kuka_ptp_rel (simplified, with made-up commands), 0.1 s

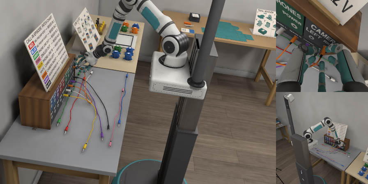R joints 34 55 107 -49 -32 127, 631 -264 144, 71 0 -71, -22 -95 -22, 39, tips 0 -27 146, 27 -9 147, 16 22 147, -17 23 146, -27 -9 146. Torso joints 908. Camera 221 1493 1169, 0 -84 -55, -99 -8 13

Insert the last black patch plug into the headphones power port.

PTP_REL {A1 0.29, A2 -1.11, A3 1.19, A4 -0.26, A5 -0.13, A6 -0.02}
GRIP(39.6)
